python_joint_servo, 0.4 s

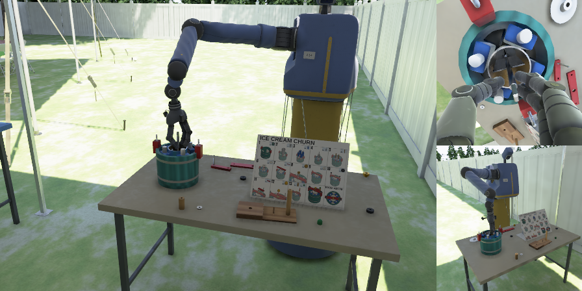R joints 102 50 -126 74 -68 20 -42, 833 -557 205, -7 8 -99, -91 40 9, 18, tips 0 -21 177, 15 20 178, -15 19 178. Torso joints 780. Base. Camera 2351 190 822, -88 -32 -35, -34 94 1
arm.servo_j([1.777, 0.870, -2.193, 1.296, -1.182, 0.345, -0.728])
arm.gripper.move(0.018)
arm.move_thumb(0.000, -0.021, 0.177)
arm.move_index(0.015, 0.020, 0.178)
arm.move_middle(-0.015, 0.019, 0.178)
torso.move(0.780)
base.move(0.000, 0.000, 0.000)

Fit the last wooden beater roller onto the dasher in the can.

arm.servo_j([1.828, 0.878, -2.167, 1.324, -1.245, 0.351, -0.679])
arm.gripper.move(0.022)
arm.move_thumb(0.000, -0.023, 0.177)
arm.move_index(0.015, 0.022, 0.178)
arm.move_middle(-0.015, 0.021, 0.178)
